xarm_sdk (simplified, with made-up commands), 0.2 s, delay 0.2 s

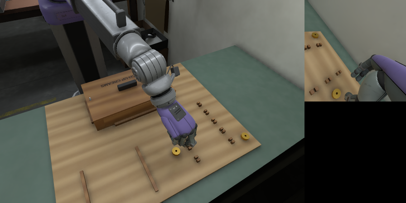R 911 138 925, 0 0 -100, 95 31 0, 36, tips 15 22 122, 23 73 123, 6 73 123, -9 32 78, -19 32 71. Base. Camera 1110 -55 1384, -59 30 -75, 46 89 0
arm.set_servo_cartesian([911.2, 138.0, 925.2, -179.9, 0.1, 107.9])
arm.set_gripper_position(325)
arm.move_thumb(15.1, 22.1, 121.9)
arm.move_index(23.5, 72.8, 122.9)
arm.move_middle(5.9, 72.6, 122.6)
arm.move_ring(-8.8, 31.7, 78.1)
arm.move_little(-18.6, 31.9, 70.7)
base.move(0.0, 0.0, 0.0)

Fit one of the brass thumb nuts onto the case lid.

arm.set_servo_cartesian([910.5, 137.9, 882.4, -179.9, 0.1, 107.9])
arm.move_thumb(15.1, 22.3, 122.1)
arm.move_index(23.6, 72.8, 122.5)
arm.move_middle(5.9, 73.2, 122.8)
arm.move_ring(-8.4, 31.1, 77.5)
arm.move_little(-17.9, 32.6, 70.8)
base.move(0.1, 0.0, 0.0)
